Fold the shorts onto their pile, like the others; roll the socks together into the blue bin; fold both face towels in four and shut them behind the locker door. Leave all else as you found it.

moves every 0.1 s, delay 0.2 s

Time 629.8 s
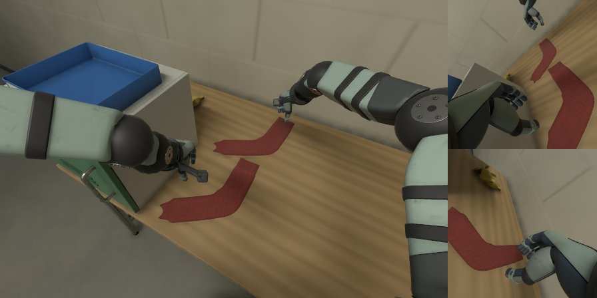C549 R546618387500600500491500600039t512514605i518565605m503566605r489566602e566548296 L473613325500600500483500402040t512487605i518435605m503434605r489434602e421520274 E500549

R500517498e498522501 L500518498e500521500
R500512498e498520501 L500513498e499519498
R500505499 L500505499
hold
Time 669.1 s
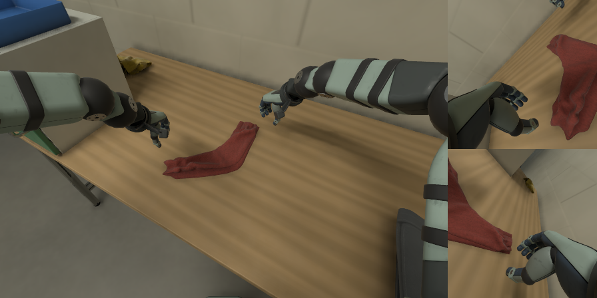C549 R534611373506600505446499584036t513515604i518563606m503563605r489564602e564535289 L451613353500600500479500402036t512485604i518437606m503436605r489436603e411530278 E500549

R537487470497506503500 L482488498500506501500
R529490476498504502500 L486491499500505501500
R522493482499503501500 L490494499500504500500
R512497490 L494496499
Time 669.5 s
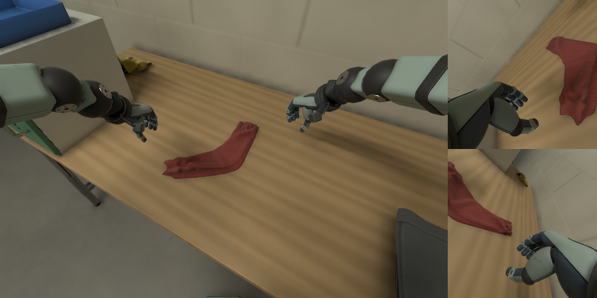C549 R550605360501600501455499589036t513515604i518563606m503563605r489564602e579528277 L442607353499600500469500405036t512485604i518437606m503436605r489436603e404530273 E500549

R503498497499501500500
hold
R500499499500500500500
hold
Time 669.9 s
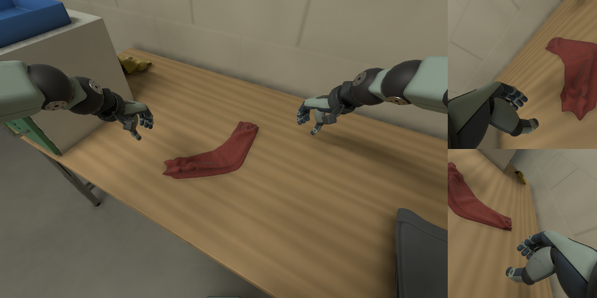C549 R555603357500600500457500590036t513515604i518563606m503563605r489564602e583526272 L440606353500600500467500406036t512485604i518437606m503436605r489436603e402530271 E500549

R500499499
R500495499e499497503 L500495499e498499502
R500488499e500490503 L500488499e498492502
R500480499e500483502 L500480499e500483502
